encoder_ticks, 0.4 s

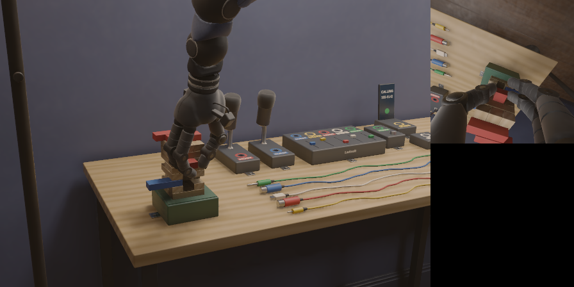R joints -16 128 -11 112 -53 9 87, 580 -741 140, 7 -25 -97, 83 55 -8, 21, tips 0 -23 176, 15 20 178, -15 21 178. Torso joints 610. Base. Camera 678 307 532, -13 -94 -31, -99 13 0
1867,3503,1918,3320,1448,2145,3042,21,0,-23,176,15,20,178,-15,21,178,610,0,0,2048

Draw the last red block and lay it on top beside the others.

1870,3513,1928,3356,1445,2137,3076,19,0,-22,176,15,21,178,-15,20,178,608,0,0,2048
